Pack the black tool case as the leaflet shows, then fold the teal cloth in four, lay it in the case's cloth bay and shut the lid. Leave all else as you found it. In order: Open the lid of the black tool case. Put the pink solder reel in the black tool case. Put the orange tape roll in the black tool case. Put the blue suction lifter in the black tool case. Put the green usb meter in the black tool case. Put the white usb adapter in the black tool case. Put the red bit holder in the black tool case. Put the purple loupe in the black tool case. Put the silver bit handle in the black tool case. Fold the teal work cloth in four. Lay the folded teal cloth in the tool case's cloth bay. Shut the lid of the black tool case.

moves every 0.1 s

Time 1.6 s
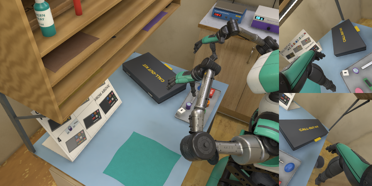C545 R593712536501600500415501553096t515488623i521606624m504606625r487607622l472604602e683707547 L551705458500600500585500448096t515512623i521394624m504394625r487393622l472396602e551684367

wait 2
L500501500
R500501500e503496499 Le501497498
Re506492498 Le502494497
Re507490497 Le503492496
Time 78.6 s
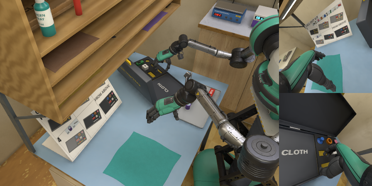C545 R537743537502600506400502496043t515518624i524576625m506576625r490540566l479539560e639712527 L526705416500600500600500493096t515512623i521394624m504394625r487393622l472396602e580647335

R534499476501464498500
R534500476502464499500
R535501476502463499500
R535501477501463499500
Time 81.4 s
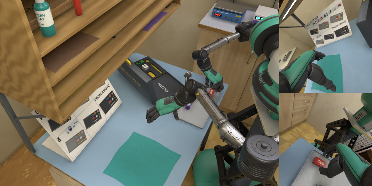C545 R603743498501600500586499448038t515521624i524574625m506574625r490540566l479539560e647686552 L526705416500600500600500493096t515512623i521394624m504394625r487393622l472396602e580647335

R500521496500498500500t500507499i500497500m500497500r500500499
R500518498t500498500i500500501m500500501r500499500
R500510499i500501500
R500503500
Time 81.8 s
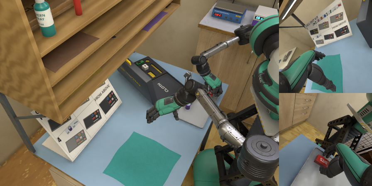C545 R603750498502600500586499449038t515520624i524574626m506573626r490540566l479539560e647689550 L526705416500600500600500493096t515512623i521394624m504394625r487393622l472396602e580647335

hold
Rr500501500
Rt500503500i500498500m500496499
Rt500508500i500492500m500491499
Rt500512500i500489500m500488500
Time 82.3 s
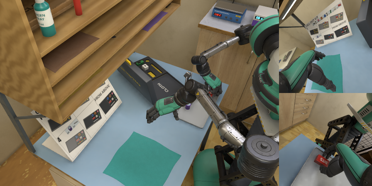C545 R603750498501600500586499449028t515525624i524569625m506567625r490540566l479539560e647689550 L526705416500600500600500493096t515512623i521394624m504394625r487393622l472396602e580647335

Rt500508500m500496500
Rt500506499i500498500m500498499r500500499l500500499
Rt501515495i499495498m500494496r500500497l500500498
Rt502524491i498490496m500489495l500500497
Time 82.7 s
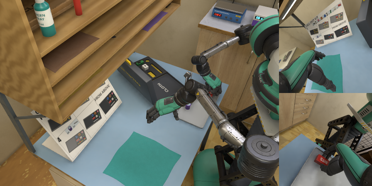C545 R603750498501600500586499449021t515529624i524566625m506565625r490540564l479539558e647689550 L526705416500600500600500493096t515512623i521394624m504394625r487393622l472396602e580647335

Rt502522492r500500497
R500498500t502523492i499487496m499487495r500500497l501501497
R499488499499503502500
R496479499497507505500r500500497l501501498
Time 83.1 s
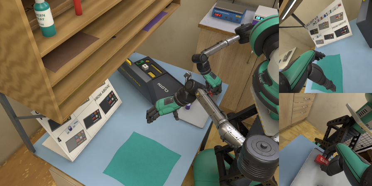C545 R602746497499600499585500447020t515529624i524565625m506565625r491540561l479540555e648688551 L526705416500600500600500493096t515512623i521394624m504394625r487393622l472396602e580647335

R492484500495516509500i498488497l500500498
R485494502493524513500r499500497l500500498e524469513
R477499506494528513500e524477508
R470498511497530510500i498488496r500501498l500501498e519492501
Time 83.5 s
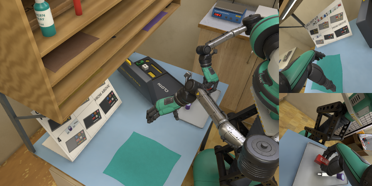C545 R594743499481598495559508420020t515529624i524565625m506565625r490540558l479540552e656677556 L526705416500600500600500493096t515512623i521394624m504394625r487393622l472396602e580647335

R464491518499528503500e505501499
R460484523499525497500e490501501
R458486525499524494500r499501499l500501499e481505500
R456493526499525493500
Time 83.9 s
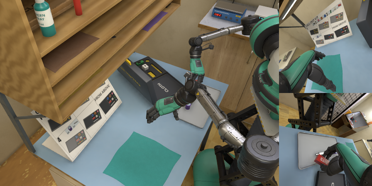C545 R576738509485599501525505403020t515529624i523565625m505564625r490542556l478542551e653678556 L526705416500600500600500493096t515512623i521394624m504394625r487393622l472396602e580647335

R455498526499526495500
R455502525500526496500m500488496r500502499
R455502524499527496500
R455501525499527497500
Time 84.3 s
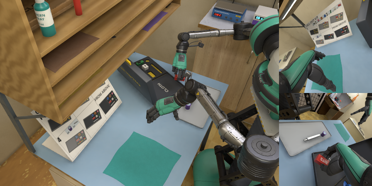C545 R557739520494600504485503401020t515529624i523565625m506564625r490543555l478542551e643685553 L526705416500600500600500493096t515512623i521394624m504394625r487393622l472396602e580647335

R455501525499527498500
R455501526498528498500
R456502526498528499500
R456502526498528499500
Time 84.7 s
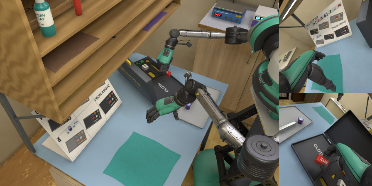C545 R537740531500600502446501416020t515529624i523565625m506564625r490543555l478542550e632690548 L526705416500600500600500493096t515512623i521394624m504394625r487393622l472396602e580647335

R456500525499529499500
R458498523499528500500
R470505517500520501500
R484512510501511501500
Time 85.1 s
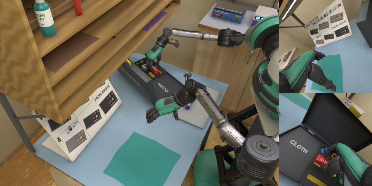C545 R522741540502600499421501439020t515529624i523565625m506564625r490543555l478542550e621691543 L526705416500600500600500493096t515512623i521394624m504394625r487393622l472396602e580647335

R494511504501505501500
R498505501
hold
hold
hold
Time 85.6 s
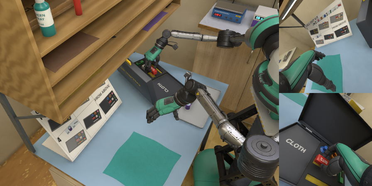C545 R521743540501600500419501441020t515529624i523565625m506564625r490543555l478542550e620692542 L526705416500600500600500493096t515512623i521394624m504394625r487393622l472396602e580647335

R500501500
R500503501
R499504501
R498504501500499500500
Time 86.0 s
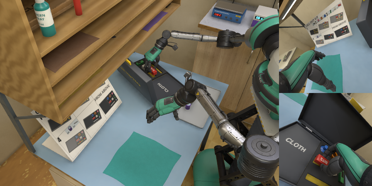C545 R521745541501600500419501441020t515529624i523565625m506564625r490543555l478542550e619692542 L526705416500600500600500493096t515512623i521394624m504394625r487393622l472396602e580647335

R498505501t501523492m500488495
R498505501
R499505501
R499504501
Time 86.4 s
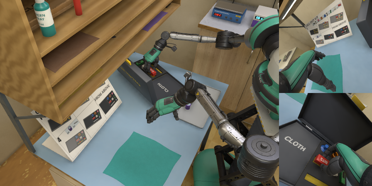C545 R520747541501600500420501440020t515529624i523565625m506564625r490543555l478542550e618692541 L526705416500600500600500493096t515512623i521394624m504394625r487393622l472396602e580647335

R500504500
R500504500
R500505500
R500505500
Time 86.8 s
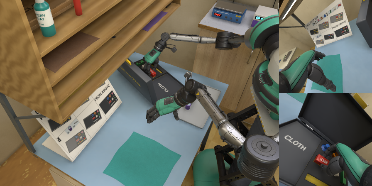C545 R520749541501600500420501440020t515529624i523565625m506564625r490543555l478542550e617693540 L526705416500600500600500493096t515512623i521394624m504394625r487393622l472396602e580647335

R500506501
R499505501
R500504500
hold
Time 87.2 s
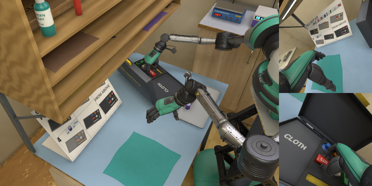C545 R520751541501600500420501440020t515529624i523564625m506564625r490543555l478542550e617693539 L526705416500600500600500493096t515512623i521394624m504394625r487393622l472396602e580647335

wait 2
Rt501519494i499491497m499490496
Rt500507498i500497499m500496499
R500502501t500499500i500501500m500501500
R500501501t500499500i500501500
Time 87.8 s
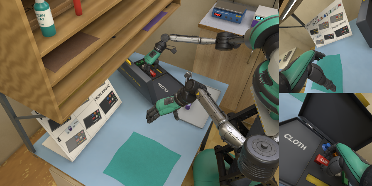C545 R520751541501600500420501440023t515527624i524565625m506565625r490543555l478542550e617693539 L526705416500600500600500493096t515512623i521394624m504394625r487393622l472396602e580647335

Rt500499500i500502500m500502500
R501499500t500499500i500502500m500502500
R501497500t500495500i500505500m500505500r500499501l500500501
R500494500t500492500i500507500m500507500r500498504l500498504
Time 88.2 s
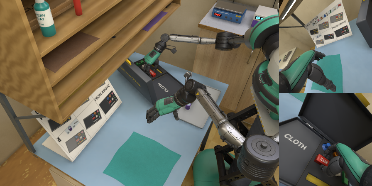C545 R520750541501600500420501440028t515525624i524568625m506568625r490543556l478542551e617693540 L526705416500600500600500493096t515512623i521394624m504394625r487393622l472396602e580647335

R500490500t500494500m500506500l501497504
R501487498500499500500r500499506l500499504
R507485490500496500500l500500502
R514485479500493500500r500500504l500500502
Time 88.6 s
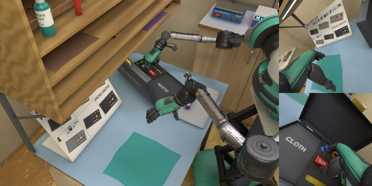C545 R521745539501600500422501438040t515519624i524574625m506574625r490541562l478540556e619692541 L526705416500600500600500493096t515512623i521394624m504394625r487393622l472396602e580647335

R521492468500490500500
R527499459499488499500r500500502l501500502
R530500455499487499500
R530499455499486499500r500499501l500500502
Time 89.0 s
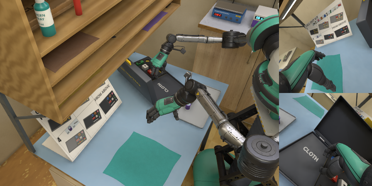C545 R532743523501600500433501426040t515519624i524574625m506574625r490541565l479539558e628694544 L526705416500600500600500493096t515512623i521394624m504394625r487393622l472396602e580647335

R529497455499486500500r500499501e515499506
R529497455499486500500l500500501
R530498455500486499500
R530499455500486499500
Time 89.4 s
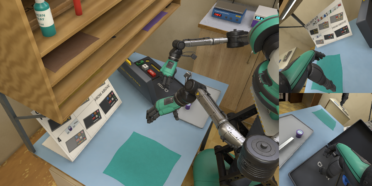C545 R545742504501600501450501413040t515519624i524574625m506574625r490540566l478539559e634694546 L526705416500600500600500493096t515512623i521394624m504394625r487393622l472396602e580647335

R530499456499486499500
R530499456499486499500
R529496456499486500500
R528495457499487500500
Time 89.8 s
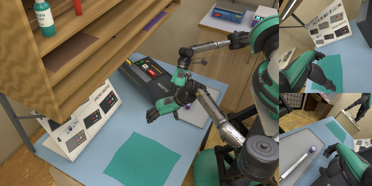C545 R558741484501600500469500405040t515519624i524574625m506574625r490540566l478539559e636696545 L526705416500600500600500493096t515512623i521394624m504394625r487393622l472396602e580647335

R524497464500489499500
R517499474500492499500
R509501487499495500500
R503500495
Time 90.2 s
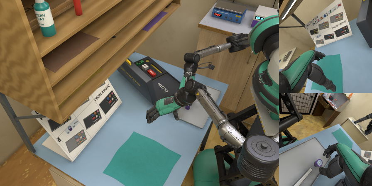C545 R565740473501600500482500402040t515519624i524574625m506574625r490540566l478539559e635698543 L526705416500600500600500493096t515512623i521394624m504394625r487393622l472396602e580647335

hold
hold
hold
R501510501
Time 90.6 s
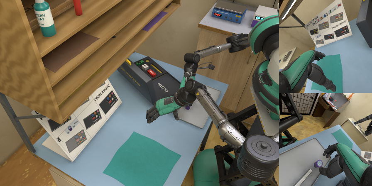C545 R565740472501600500482500402040t515519624i524574625m506574625r490540566l478539559e635698543 L526705416500600500600500493096t515512623i521394624m504394625r487393622l472396602e580647335

R501520503
R501522502
R500518501
R500510501
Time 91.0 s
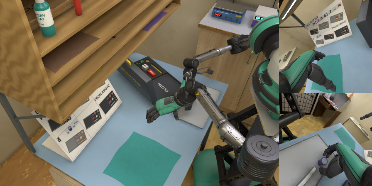C545 R566749473501600500482500402040t515519624i524574625m506574625r490540566l478539559e637700542 L526705416500600500600500493096t515512623i521394624m504394625r487393622l472396602e580647335

R500503500
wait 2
Rt500502500i500498500m500498500
Rt500508500i500493500m500492500
Rt500512500i500489500m500488500
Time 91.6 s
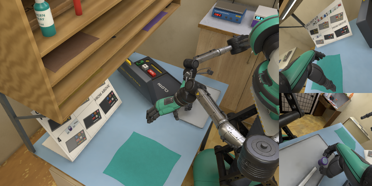C545 R566749473501600500482500402034t515522624i524571625m506571625r490540566l478539559e637700542 L526705416500600500600500493096t515512623i521394624m504394625r487393622l472396602e580647335

Rt500511500i500489500m500489500
Rt500503500i500496500m500495500
Rt501504499m500499499
Rt502515495i499495498m499495497r500501498l501500498
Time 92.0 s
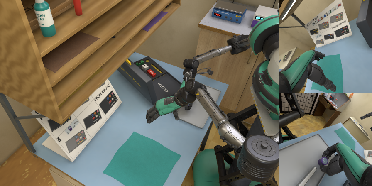C545 R566749473501600500482500402023t515526625i524565626m506564626r490540566l478539559e637700542 L526705416500600500600500493096t515512623i521394624m504394625r487393622l472396602e580647335

Rt502524491i498490496m499490495r500500497
R500498501t502524491i498488496m499489495r500500497l501500497
R498487505500502500500t502524492i498486496m500488495r500500497
R494477512500505500500t502523492r500500497l500500498
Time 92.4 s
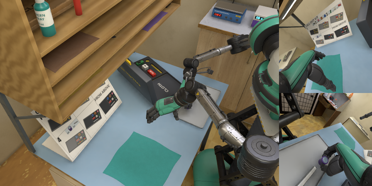C545 R566747474501600500481500402020t515530624i524566625m506563625r490540562l479539556e637699542 L526705416500600500600500493096t515512623i521394624m504394625r487393622l472396602e580647335

R486483527500511500500r500500497l500500498
R480495540500517500500r500500497l500501498
R476502547500520500500
R475504548500520500500r500501497l500501498
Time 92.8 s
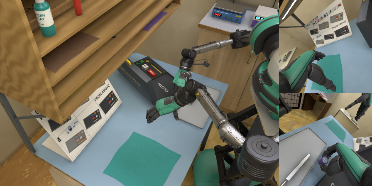C545 R557743490501600499459500409020t515529624i524565625m506563625r490540559l479540554e640694547 L526705416500600500600500493096t515512623i521394624m504394625r487393622l472396602e580647335

R475500548501520500500
R476496548501520500500
R476496548500520500500r499501499l500501499
R475499549500520500500
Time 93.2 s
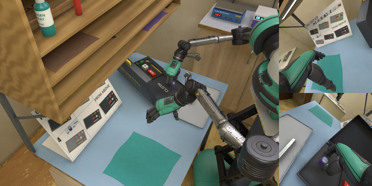C545 R547743511502600499434500425020t515529624i524565625m506563625r490541557l478541552e641691549 L526705416500600500600500493096t515512623i521394624m504394625r487393622l472396602e580647335

R475499549501520501500
R475498548501520501500r500502499
R475496549501520500500
R475496549501521500500
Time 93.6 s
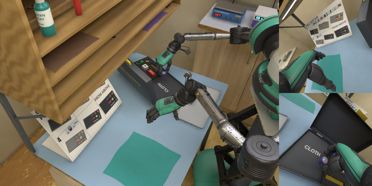C545 R536743532502600499414501449020t515529624i524565625m506563625r490543556l478542551e637690549 L526705416500600500600500493096t515512623i521394624m504394625r487393622l472396602e580647335

R475497549501521501500
R476498548501520501500
R475498548501520500500
R475497549501520500500
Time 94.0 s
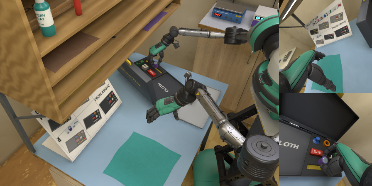C545 R525742554502600499403501477020t515529624i524565625m506563625r490543556l478542551e629690547 L526705416500600500600500493096t515512623i521394624m504394625r487393622l472396602e580647335

R475494548501520501500
R477494546501519501500
R482501534501515500500
R489509521501509500500
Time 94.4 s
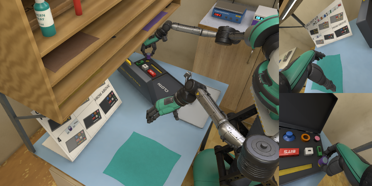C545 R515741572501600498400502504020t515529624i524565625m506563625r490543556l478542551e617687544 L526705416500600500600500493096t515512623i521394624m504394625r487393622l472396602e580647335

R494509509502504500500
R498504503
hold
hold
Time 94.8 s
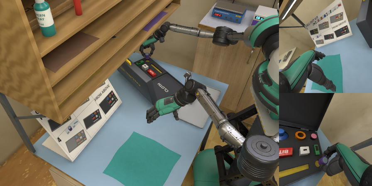C545 R514744575502600500400502508020t515529624i524565625m506563625r490543556l478542551e614687542 L526705416500600500600500493096t515512623i521394624m504394625r487393622l472396602e580647335

hold
R500501499
R500503499
R501505499
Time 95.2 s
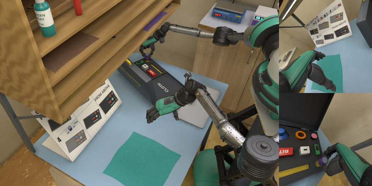C545 R514744575502600500400502508020t515529624i524565625m506563625r490543556l478542551e614687542 L526705416500600500600500493096t515512623i521394624m504394625r487393622l472396602e580647335

R501505500
R501505500
R501504500
R502505499
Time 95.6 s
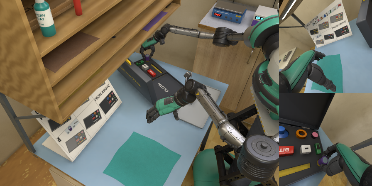C545 R515747575502600500400502508020t515529624i524565625m506563625r490543556l478542551e614688542 L526705416500600500600500493096t515512623i521394624m504394625r487393622l472396602e580647335

R501505499
R500504500500500501500
R500504501
R500505500
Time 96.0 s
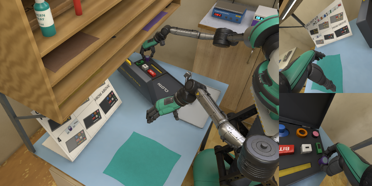C545 R515749575501600500400501508020t515529624i524565625m506563625r490543556l478542551e614689541 L526705416500600500600500493096t515512623i521394624m504394625r487393622l472396602e580647335

R500506500
R500508500
R500505500
R500504500t501524492i498486495m500490496
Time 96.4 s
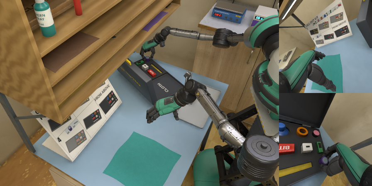C545 R515750575501600500400501508020t515529624i524565625m506563625r490543556l478542551e614689541 L526705416500600500600500493096t515512623i521394624m504394625r487393622l472396602e580647335

R500505500
hold
hold
R500504500t501520494i498490497m499492497
R500503500500500499500t500508498i499496499m500497499
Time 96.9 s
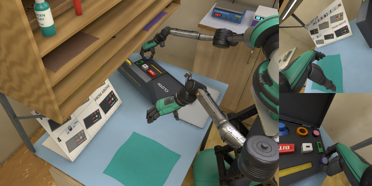C545 R515751575500600500400500508020t515528624i524564625m506563625r490543556l478542551e614689540 L526705416500600500600500493096t515512623i521394624m504394625r487393622l472396602e580647335

Rt500499500i500501500m500501500
Rt500499500i500501500
R501502500t500499500i500502500m500502500
R501499500t500499500i500502500m500502500
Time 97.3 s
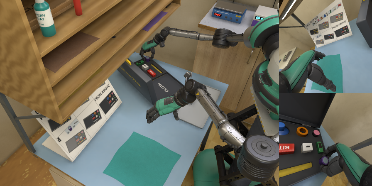C545 R515751574501600500400501508024t515526624i524566625m506564625r490543556l478542551e613689540 L526705416500600500600500493096t515512623i521394624m504394625r487393622l472396602e580647335

R501497500t500495500i500505500m500506500r500499501l500500501
R500494500i500505500m500507500r500498504l501498503
R500490500r500499503l500499503
R501487498r500499506l501498505
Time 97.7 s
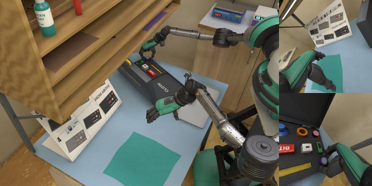C545 R515749575501600500400501508035t515522624i524571625m507571625r490542559l478540554e614689541 L526705416500600500600500493096t515512623i521394624m504394625r487393622l472396602e580647335

R506484490501502500500l500500503
R511483480502504500500l500500503
R520490466502505500500r500500502l500500502
R528497456502506499500r500500502
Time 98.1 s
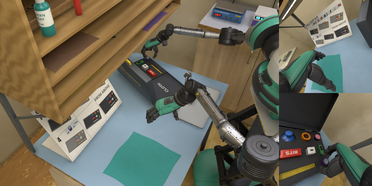C545 R520743566501600503401500513036t515521624i524572625m507572625r490541564l478540558e626690546 L526705416500600500600500493096t515512623i521394624m504394625r487393622l472396602e580647335

R532499453502507498500
R532499453501507497500r500499501l501500501
R531500453501507496500r500499501
R530502453502507496500l500499501
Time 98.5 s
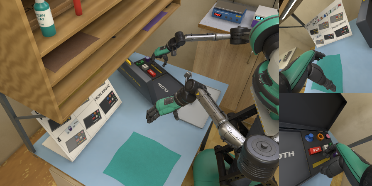C545 R534742546504600506403503524036t515521624i524572625m507572625r490540566l479540559e640690549 L526705416500600500600500493096t515512623i521394624m504394625r487393622l472396602e580647335

R530500454501506497500
R531498455500506499500
R533495457500505501500
R533494457500504501500
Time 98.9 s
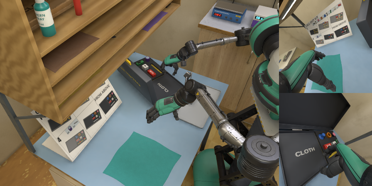C545 R547741527505600507405502533036t515521624i524572625m507572625r490540566l478539560e647692549 L526705416500600500600500493096t515512623i521394624m504394625r487393622l472396602e580647335

R528502455502506497500l501500500
R522513453505508492500
R518517452508509490500
R520515453508509490500
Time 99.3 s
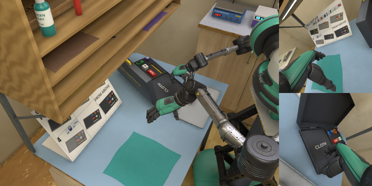C545 R559744507514598513410507543036t515521624i524572625m507572625r490540566l479539560e644703540 L526705416500600500600500493096t515512623i521394624m504394625r487393622l472396602e580647335

R530504460505508495500
R540493469503507502500
R539490479501505506500
R531491488499503506500e518496505
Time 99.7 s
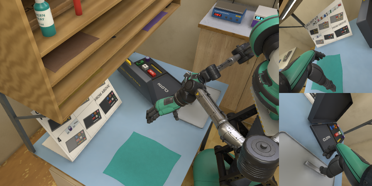C545 R574743493514598517415503553036t515521624i524572625m507572625r490540566l479539560e646709533 L526705416500600500600500493096t515512623i521394624m504394625r487393622l472396602e580647335

R517495495
R506499498500500501500
hold
hold
